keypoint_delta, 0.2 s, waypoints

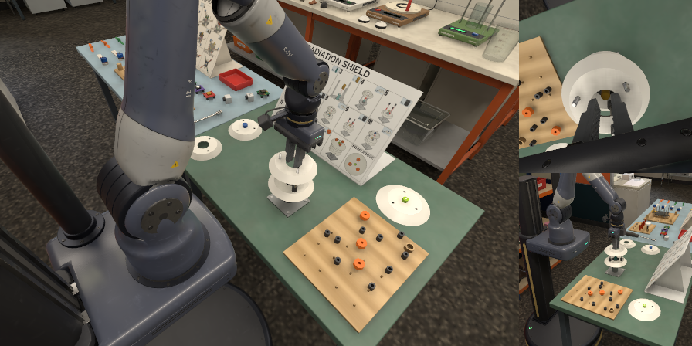R 93 485 511, 0 100 -1, -63 1 77, 18. Base. Camera 644, 1 72 69, 100 -2 0

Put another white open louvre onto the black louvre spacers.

R499526500504501496498501503 B500500500
